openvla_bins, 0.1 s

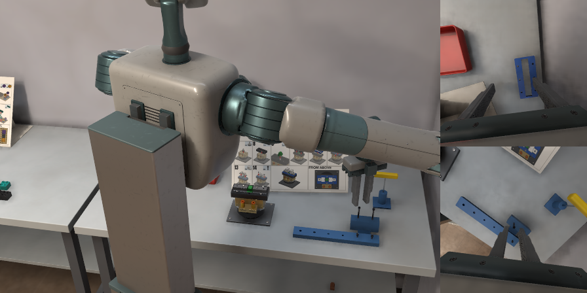R 447 171 1706, 5 85 52, 95 -19 23, 28. L 91 -11 2185, 4 85 52, 23 -51 83, 100. Base. Camera 2019, -4 -85 -52

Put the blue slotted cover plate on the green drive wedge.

128 128 128 128 128 128 55 128 127 133 128 128 127 200 128 128 128
